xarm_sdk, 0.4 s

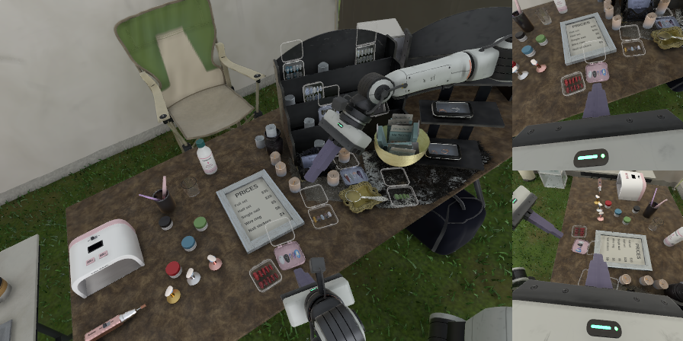R 568 -201 184, 42 54 -73, 78 -63 -2, 0. L 524 10 62, 49 -51 -71, -71 -70 0, 0. Camera 374 279 751, 43 -56 -71, -87 -46 -17
right.set_servo_cartesian([568.0, -200.7, 183.7, -178.5, -43.1, 50.0])
right.set_gripper_position(0)
left.set_servo_cartesian([523.8, 10.0, 61.6, -180.0, -45.0, -45.6])
left.set_gripper_position(0)

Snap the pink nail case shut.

right.set_servo_cartesian([637.2, -160.2, 122.4, -179.4, -40.4, 46.2])
left.set_servo_cartesian([523.5, 9.5, 60.5, -180.2, -45.1, -44.9])
left.set_gripper_position(1)
